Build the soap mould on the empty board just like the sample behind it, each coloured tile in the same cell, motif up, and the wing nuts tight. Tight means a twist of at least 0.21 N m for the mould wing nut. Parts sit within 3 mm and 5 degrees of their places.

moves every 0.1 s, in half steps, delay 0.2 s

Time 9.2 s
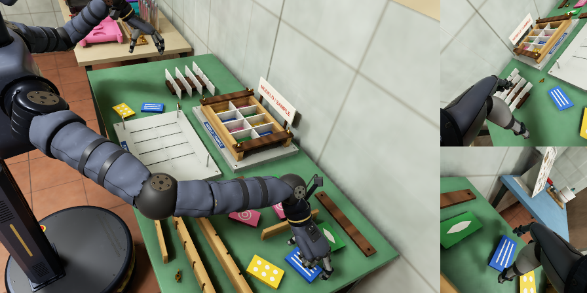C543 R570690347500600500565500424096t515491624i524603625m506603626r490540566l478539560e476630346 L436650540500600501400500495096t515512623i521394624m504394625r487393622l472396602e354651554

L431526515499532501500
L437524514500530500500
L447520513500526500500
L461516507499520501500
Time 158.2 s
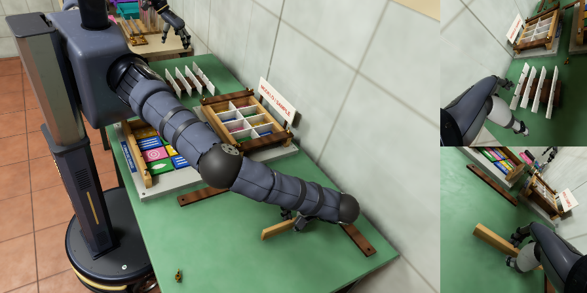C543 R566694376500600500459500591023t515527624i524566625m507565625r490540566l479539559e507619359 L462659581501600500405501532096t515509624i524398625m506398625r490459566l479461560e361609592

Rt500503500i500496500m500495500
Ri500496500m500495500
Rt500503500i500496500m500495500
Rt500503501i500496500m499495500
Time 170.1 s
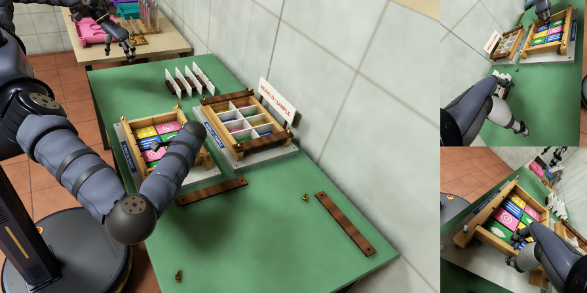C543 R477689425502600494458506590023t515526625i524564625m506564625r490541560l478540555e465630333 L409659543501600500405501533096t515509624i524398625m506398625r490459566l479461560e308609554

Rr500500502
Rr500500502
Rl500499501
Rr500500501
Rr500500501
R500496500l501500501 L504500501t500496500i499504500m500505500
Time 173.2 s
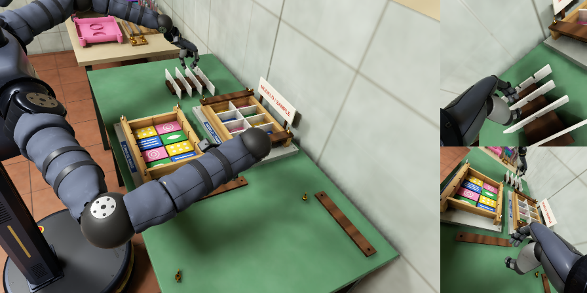C543 R520658394500600500498500600030t515524624i524569625m506569625r490540566l479539560e460620325 L480677567500600501409501458020t515471624i523436625m506436625r490460566l478461559e381607548

B535500501
B520500500
hold
hold
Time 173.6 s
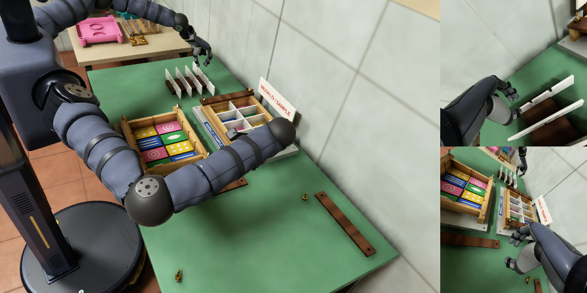C543 R535660405499600499498501600030t515524624i524569625m506569625r490540566l479539560e473620335 L494680579499600500409499458020t515471624i523436625m506436625r490460566l478461559e394607558

hold
hold
hold
hold
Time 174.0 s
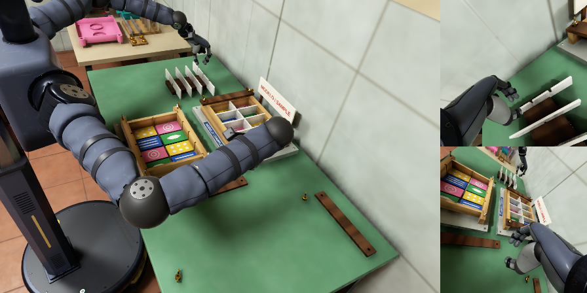C543 R533658403500600500498500600030t515524624i524569625m506569625r490540566l479539560e474620336 L492677577501600501409501458020t515471624i523436625m506436625r490460566l478461559e395607559

hold
hold
hold
hold
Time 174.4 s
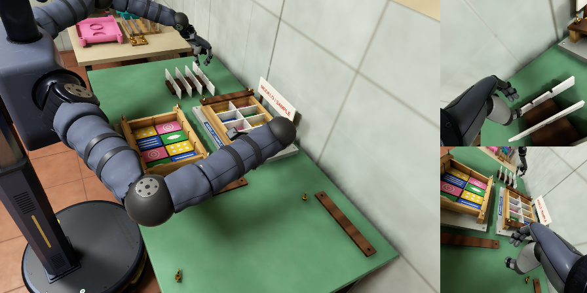C543 R534659404500600500498500600030t515524624i524569625m506569625r490540566l479539560e474620336 L493678578500600500409500458020t515471624i523436625m506436625r490460566l478461559e395607558

L503508503
L500512500
L499512499
L499512499
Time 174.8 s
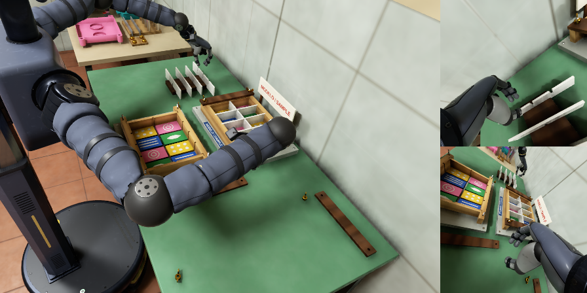C543 R534659404500600500498500600030t515524624i524569625m506569625r490540566l479539560e474620336 L494679578500600500409500458020t515471624i523436625m506436625r490460566l478461559e395607558

hold
hold
L500500500
hold
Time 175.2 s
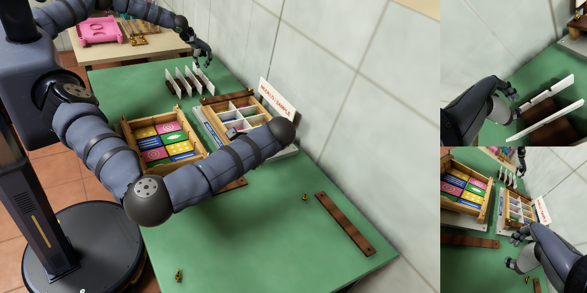C543 R534659404500600500498500600030t515524624i524569625m506569625r490540566l479539560e474620336 L494681578500600500409500458020t515471624i523436625m506436625r490460566l478461559e395609558

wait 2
L497522500499498499500
L496544502
L496548502
L500538500
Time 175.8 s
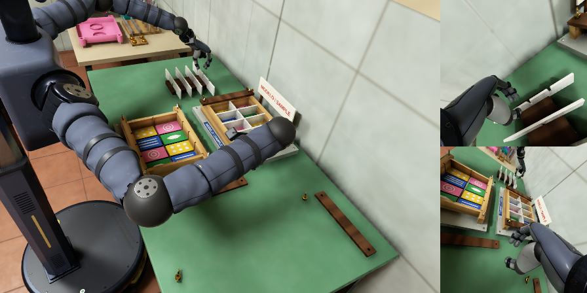C543 R534659404500600500498500600030t515524624i524569625m506569625r490540566l479539560e474620336 L493685578500600500410500457020t515471624i523436625m506436625r490460566l478461559e395610558

L500524500500500500500
L500514500
hold
L499502499
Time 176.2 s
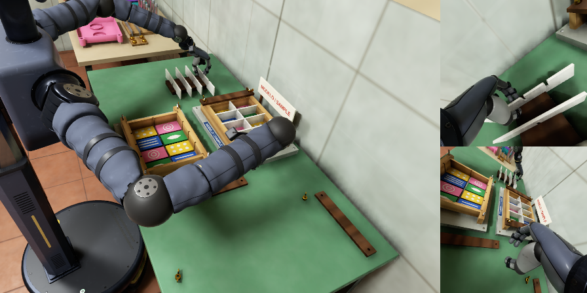C543 R534659404500600500498500600030t515524624i524569625m506569625r490540566l479539560e474620336 L493692578500600499410500457020t515471624i523436625m506436625r490460566l478461559e396615558

Lt500496500i500503500m500503500
Lt500495500i500504500m500504500
Li500504500m500504500
Lt500496500i500504500m500504500
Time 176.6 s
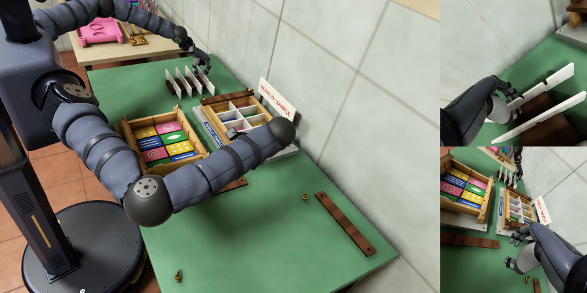C543 R534659404500600500498500600030t515524624i524569625m506569625r490540566l479539560e474620336 L493692578500600500410500457016t515469624i523438625m506438625r490460566l478461559e396615558

Lt500497500i500504500m500504500
Lt500496500i500505500m500504500
Lt500496500i500505500m500504500
Lt500496500i500505500m500504500
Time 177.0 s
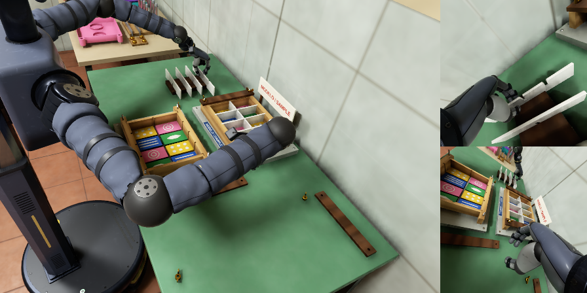C543 R534659404500600500498500600030t515524624i524569625m506569625r490540566l479539560e474620336 L493692578500600500410500457006t515464624i523443625m506443625r490460566l478461559e396615558

Lt500501500i500501500m500502500
Lt501494498i499503499m500502499
Lt501488496i499505498m499504498r500500497l500500498
Lt502483494i499507497m499506497l501500497
